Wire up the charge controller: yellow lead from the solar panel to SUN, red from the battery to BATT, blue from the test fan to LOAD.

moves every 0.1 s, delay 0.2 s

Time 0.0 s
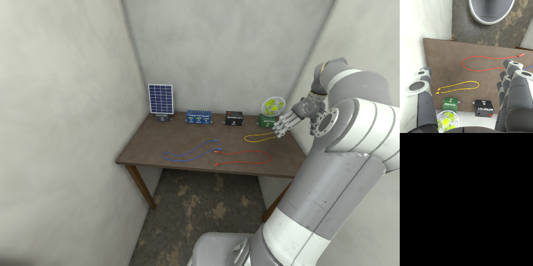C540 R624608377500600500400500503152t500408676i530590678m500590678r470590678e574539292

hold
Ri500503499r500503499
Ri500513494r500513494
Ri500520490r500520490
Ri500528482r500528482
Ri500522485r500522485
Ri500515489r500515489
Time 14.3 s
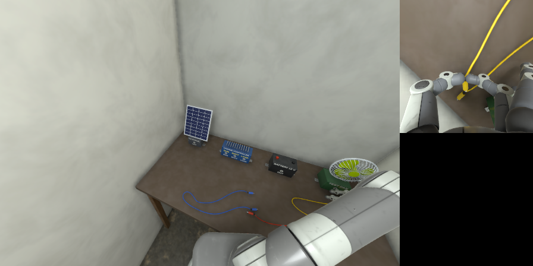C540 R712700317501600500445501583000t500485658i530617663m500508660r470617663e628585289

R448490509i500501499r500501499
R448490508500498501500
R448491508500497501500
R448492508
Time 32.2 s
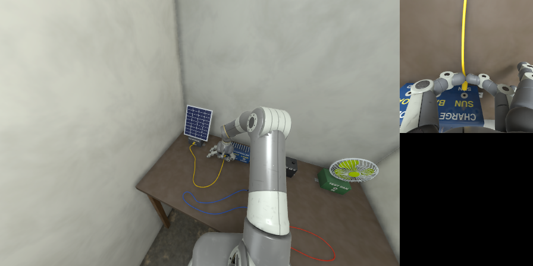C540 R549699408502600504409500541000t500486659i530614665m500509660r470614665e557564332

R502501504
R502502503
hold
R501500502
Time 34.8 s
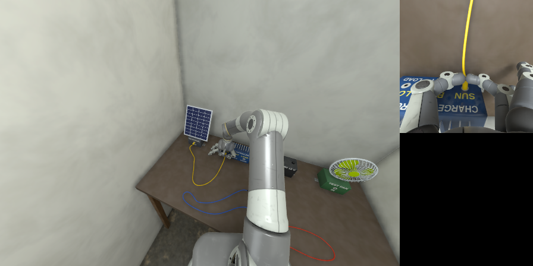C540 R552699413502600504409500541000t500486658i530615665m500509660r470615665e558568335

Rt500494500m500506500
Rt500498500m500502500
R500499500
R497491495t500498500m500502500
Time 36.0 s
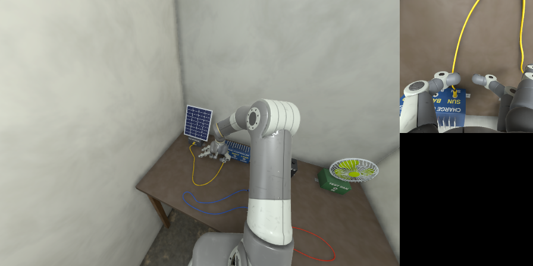C540 R534687394502600504408500538023t500476658i530625657m500522660r470625657e551552321

R462497463498497501500
R462500463498497501500
R462502463
R462505463499498500500
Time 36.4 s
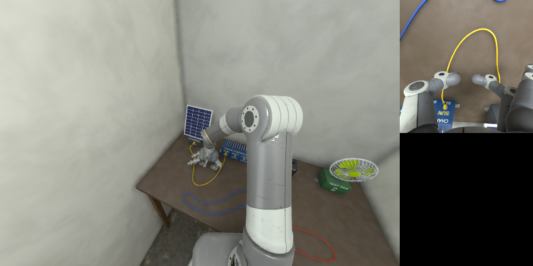C540 R517684377501600503406500534023t500476658i530625657m500522660r470625657e544545312

R462508463499497500500
R463510463499497501500
R463512464499498501500
R463514464499498501500
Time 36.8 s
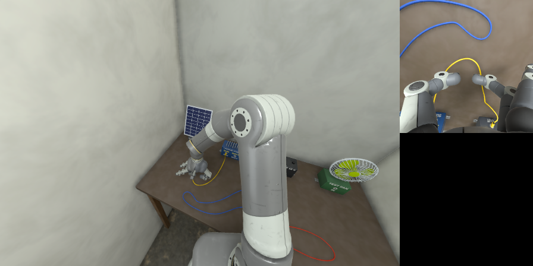C540 R500687360501600502405500531023t500476658i530625657m500522660r470625657e536542307

R463516465499497501500
R470517474
R480519485499499500500
R491517495499499500500
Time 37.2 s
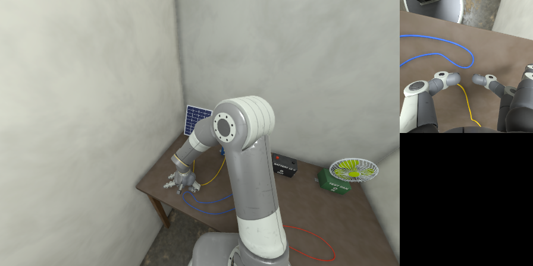C540 R484694345500600501404500528023t500476658i530625657m500522660r470625657e527543306

R498512502
R501506503
hold
hold
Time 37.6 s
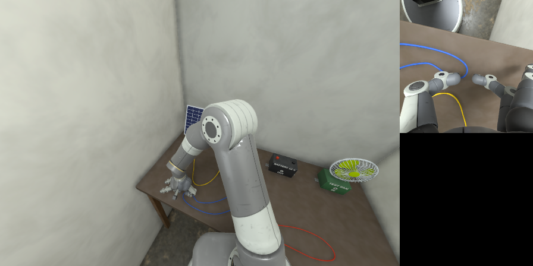C540 R480700343500600500404501527023t500476658i530625657m500522660r470625657e521547310

hold
R500507501500501501500
R499513501500503501500
R499515501
R499512500500501500500t500501500
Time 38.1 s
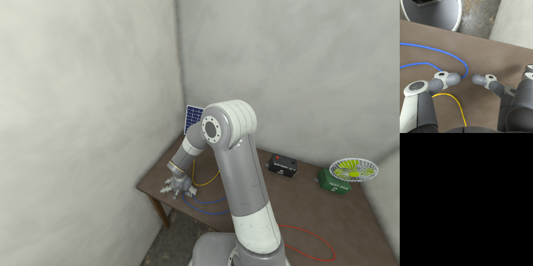C540 R480701343500600500404500527023t500476658i530625657m500522660r470625657e521548312

R500508500t500503500i500499501m500497499r500499501
R500506500t500502500i500500499m500498500r500500499
Rt500503499i500499501m500496498r500499501
Rt500506497i500495504m500491496r500495504
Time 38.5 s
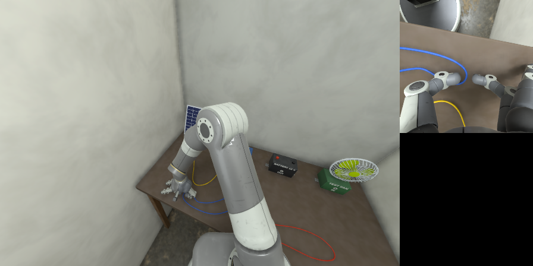C540 R480707343500600500405500530022t500477658i530625657m500522660r470625657e518551314

Rt500501500i500502498m500498500r500502498
Rt500504498i500500499m500493497r500500499
Rt500500502i500504496m500500503r500504496
Rt500503501m500498502
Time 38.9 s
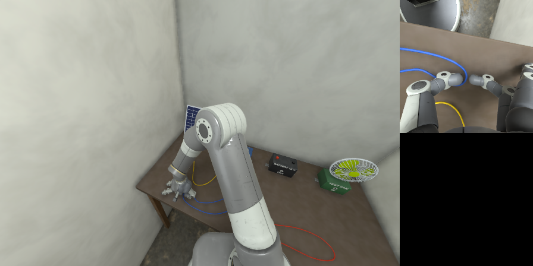C540 R479708343499600500405500530011t500481656i530621660m500515657r470621660e517552315

Rt500503502m500499503
Rt500504501m500496501
Rt500504500m500495500
Rt500505500m500495500
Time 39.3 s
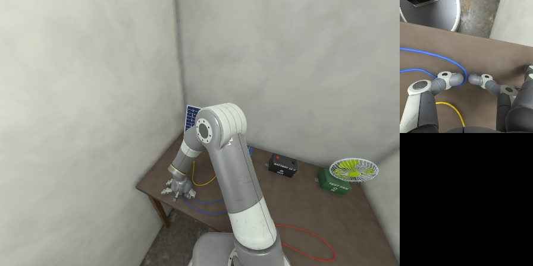C540 R479708343499600500405500530008t500483658i530624657m500514660r470624657e517552315

Rm500495500
R498498501501500502500t500504500m500495500
R493495503503500507500t500504500m500495500
R484495506503500508500t500505500m500495500
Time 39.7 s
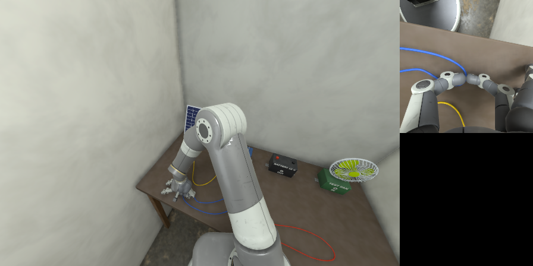C540 R479708343499600500405500530000t500487658i530624657m500509660r470624657e517552315

R474497509501500506500t500506499m500495499
R465499512501500504500t500507495i500498502m500488493r500498502
R463499513t500514489i500495504m500477483r500495504
R463499512t500520484i500493506m500468474r500493506
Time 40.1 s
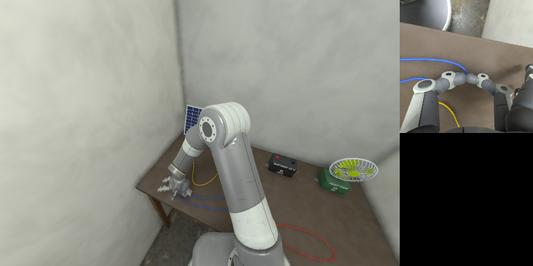C540 R472706346490599503405490530000t500489660i530624657m500508662r470624657e519552316

R464499512500500502500i500492506m500468474r500492506
R464500513i500492506r500492506
R464500513i500492506r500492506
R469501510501500501500i500492505r500492505
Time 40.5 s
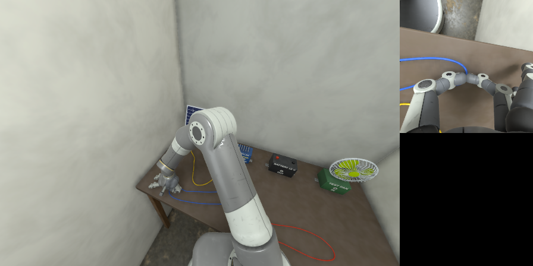C540 R456706352488599503405487530000t500489660i530618662m500507662r470618662e512557318

R477503507i500492505r500492505
R486502505i500492505r500492505
Ri500492505r500492505
Ri500492504r500492504
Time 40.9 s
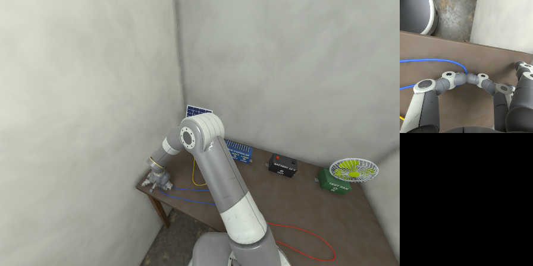C540 R442706356487599504405487530000t500489660i530609668m500507662r470608668e506562320

Ri500492504r500492504
Ri500493504r500493504
Rt500518486i500498501m500471477r500498501
R500500500t500506493i500512494m500487488r500512494
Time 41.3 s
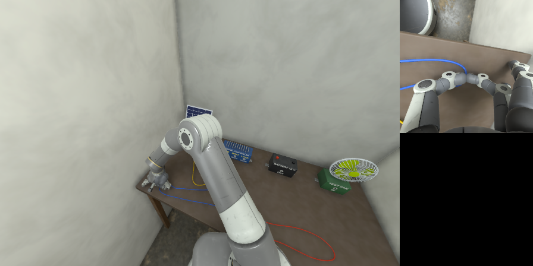C540 R441706357487599504405486530000t500489660i530599674m500507662r470599674e505563320

Rt500492497i500521488m500507496r500521488
Rt500487498i500519488m500514498r500519488
Rt500486500i500515489m500517499r500515489
Rt500490501i500510492m500512501r500510492
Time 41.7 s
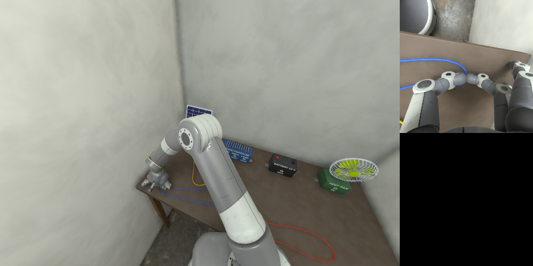C540 R441707357487599504405486530000t500488658i530607670m500508660r470607670e505563320

Rt500496501i500508493m500504501r500508493
hold
R503493500i500501499r500501499
R507480500500499500500i500504497r500504497
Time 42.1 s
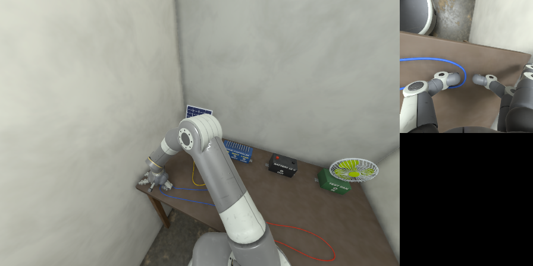C540 R441707357487599504405486530024t500475658i530624658m500523660r470624658e505563320

R518472499500496500500
R534473497500492499500i500502498r500502498
R545478497499490498500
R548480497499489497500
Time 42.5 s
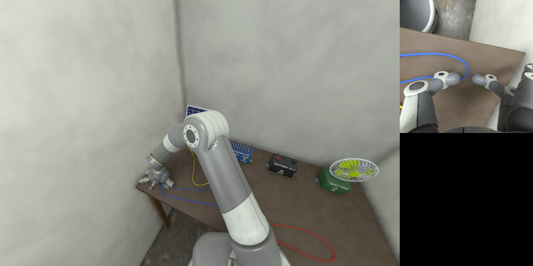C540 R445699357486599504405486527024t500475658i530624657m500522660r470624657e510558318

R548482496499489497500
R549483496499489497500
R550484497499488497500
R550485497499488497500
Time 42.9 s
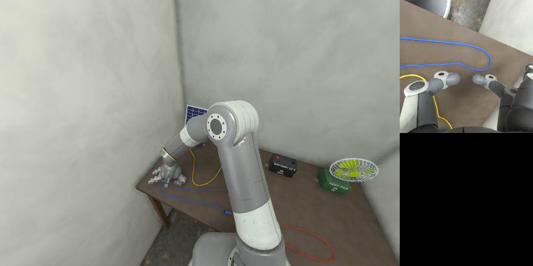C540 R465690355489599502401489511024t500475658i530625657m500522660r470625657e525548313

R550486496499489497500
R549486496500489497500
R550487497500489497500
R551489497500489498500
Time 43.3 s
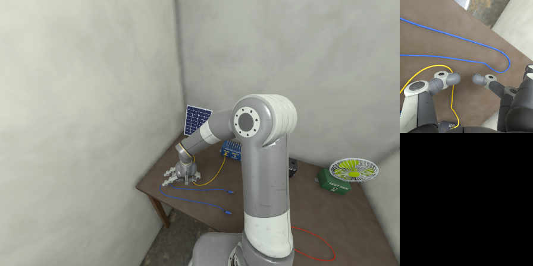C540 R487683353493600500401493493024t500475658i530625657m500522660r470625657e539541306

R550490497500488498500
R551491497500488498500
R551492496500489498500
R551494496500489498500
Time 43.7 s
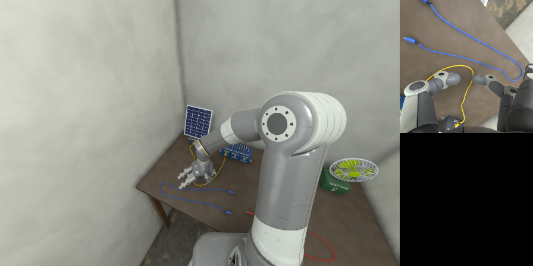C540 R509678352495600500403496475024t500475658i530625657m500522660r470625657e549536296

R551495496500488498500
R551496496500488498500
R552497497500488498500
R552498496500488499500
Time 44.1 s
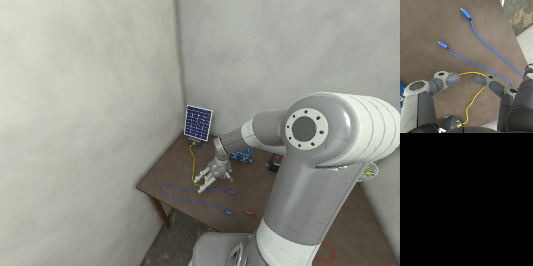C540 R532675350497600500409497458024t500475658i530625657m500522660r470625657e555533287

R552499496500488499500
R551499496500488499500
R551499497500488499500
R552499497500488499500
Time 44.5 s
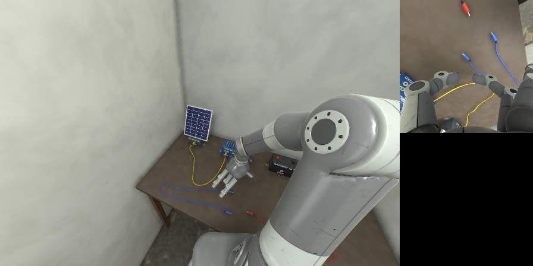C540 R555674348498600500419498442024t500475658i530625657m500522660r470625657e560532282

R548499497501489499500
R541500497501491499500
R528500497500494499500
R512499499
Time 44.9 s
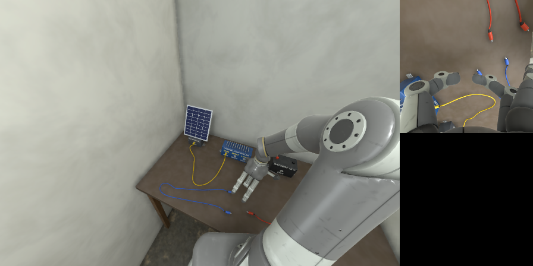C540 R578674347498600500431499428024t500475658i530625657m500522660r470625657e566533280

hold
R498500500500500499500
hold
B500500502
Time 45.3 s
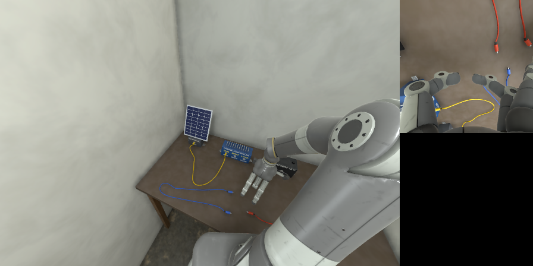C540 R585673346499600500435499424024t500475658i530625657m500522660r470625657e569533280

B500500510
R500500500 B500500521
B500500533
R499500500 B500500543
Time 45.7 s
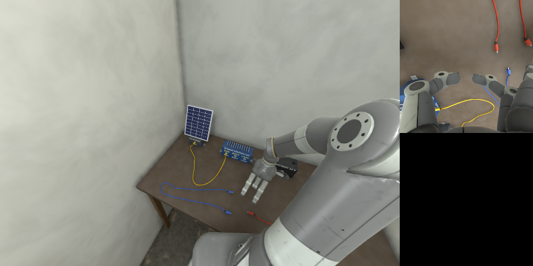C540 R585674346499600500435500424024t500475658i530625657m500522660r470625657e569533280

B500500551
B500500559
B500500565
R499500501 B500500570
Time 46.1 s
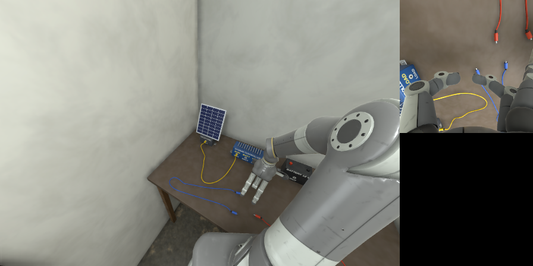C540 R585674346499600500435500424024t500475658i530625657m500522660r470625657e569533280

B500500575
B500500577
B500500577
B500500575
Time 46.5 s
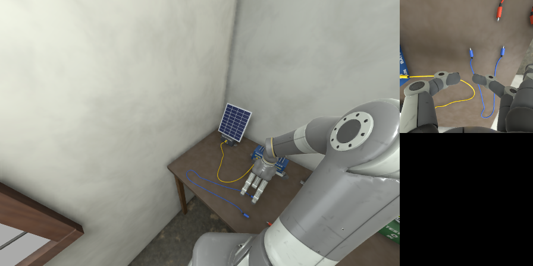C540 R585674347499600500435500424024t500475658i530625657m500522660r470625657e569533280

B500500573
B500500569
B501500563
B501500556
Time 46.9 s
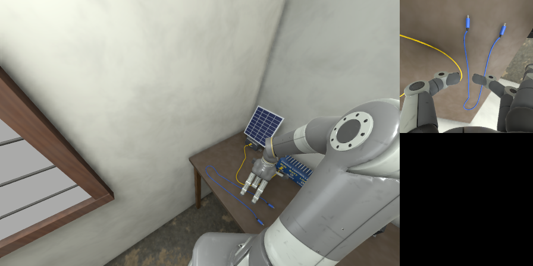C540 R585674347499600500435500424024t500475658i530625657m500522660r470625657e569533280

R501500500 B500500548
B500500538
B500500528
R501500500 B500500518
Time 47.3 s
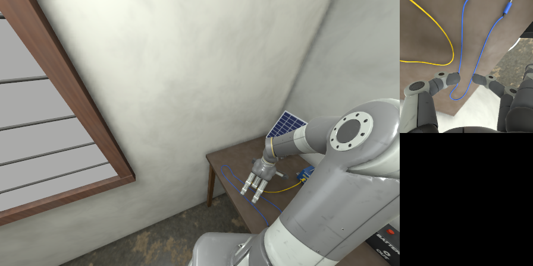C540 R585674347500600500435500424024t500475658i530625657m500522660r470625657e569533280

R501500499
B496500494
B490500481
B484500469
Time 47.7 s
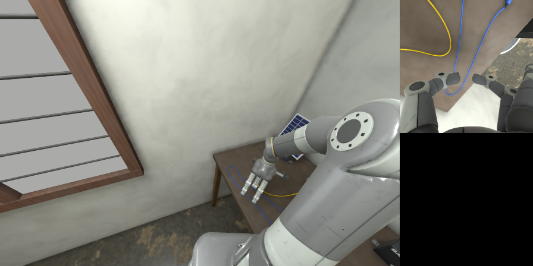C540 R585674346500600500435500424024t500475658i530625657m500522660r470625657e569533280

R501499499 B478501458
B472501447
R501500499 B467502439
B463502433
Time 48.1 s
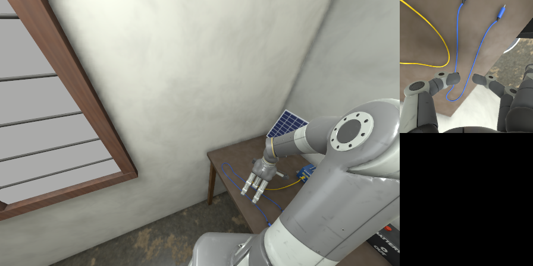C540 R585674346500600500435500424024t500475658i530625657m500522660r470625657e569533280

B461503428
R500500499 B460503425
B459503426
B459503428
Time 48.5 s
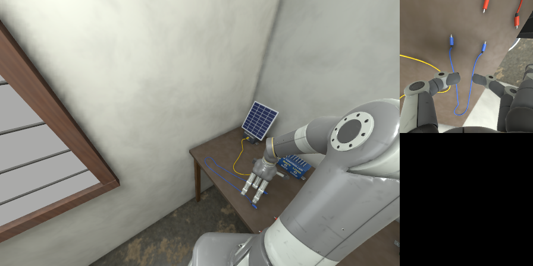C540 R585674346499600500435500424024t500475658i530625657m500522660r470625657e569533280

B461503430
B465502435
B469502444
B473502452
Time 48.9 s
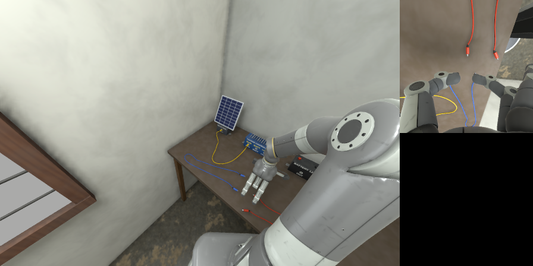C540 R586674346499600500435500424024t500475658i530625657m500522660r470625657e569533280

R499500501 B479501462
B486501475
R499500502 B492501486
R498500502
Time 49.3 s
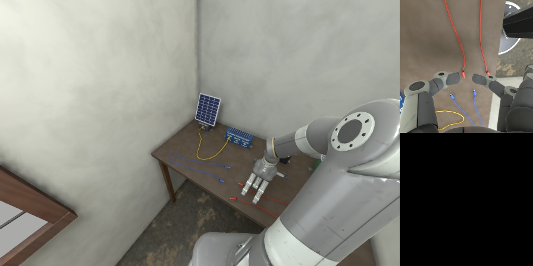C540 R586674347499600500435500424024t500475658i530625657m500522660r470625657e569533281

hold
hold
hold
hold
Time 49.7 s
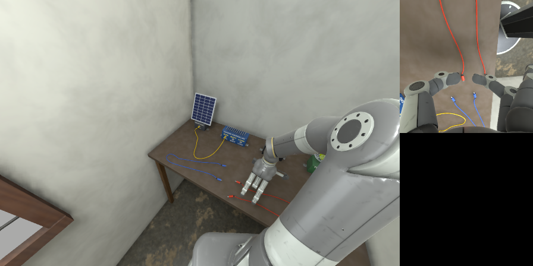C540 R585674347499600500435500424024t500475658i530625657m500522660r470625657e569533280

R489511497500495500500 B500500500
R477524494500489500500
R468531492500482500500
R463533491500476500500
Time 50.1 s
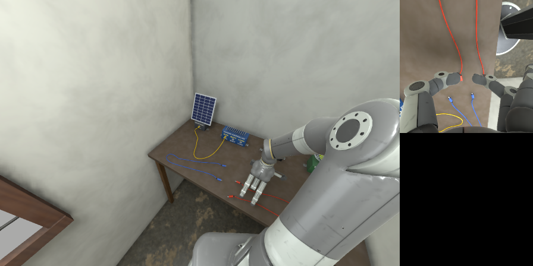C540 R582677346499600500439500421024t500475658i530625657m500522660r470625657e569533281

R463531491500471500500
R466527492500468500500e506510521
R472524493500470500500e509511521
R479522496501476500500e507511521
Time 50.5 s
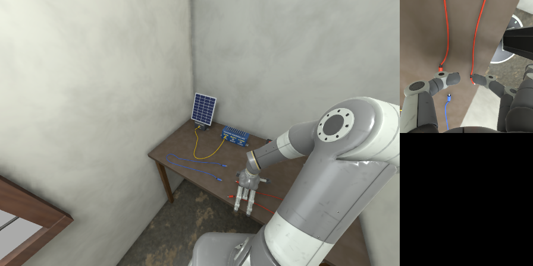C540 R566691342500600499474499403024t500475658i530625657m500522660r470625657e572537290

R487517498501487500500
R493510499
R497504500
R500501500
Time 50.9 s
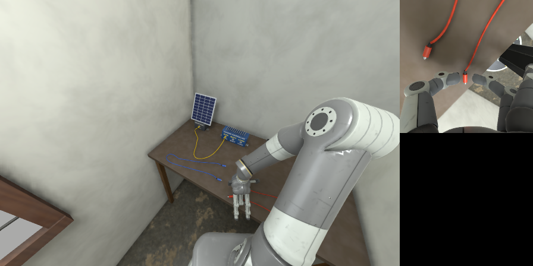C540 R558700340500600500504500400024t500475658i530625657m500522660r470625657e574542299

hold
hold
R499507500500497500500
R499513501499495500500
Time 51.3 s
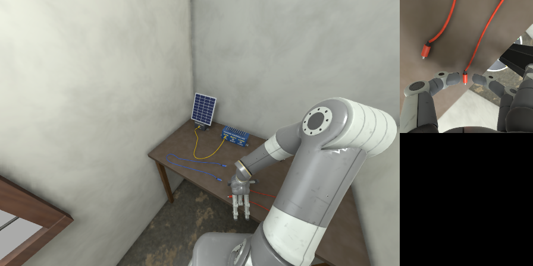C540 R558700340500600500503500400024t500475658i530625657m500522660r470625657e573542300

R499514502499496500500
R500512501500498500500m500499500
R500509500t500503499i500498501m500496498r500498501
R500506500t500504500i500500499m500496500r500500499
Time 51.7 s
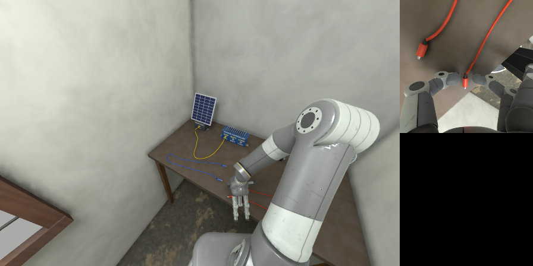C540 R557706340500600499509499400024t500475658i530625657m500522660r470625657e574545305

R500503500t500505500i500501500m500495500r500501500
Rt500504500m500496501
Rt500503500m500495500
Rt500503500m500495500
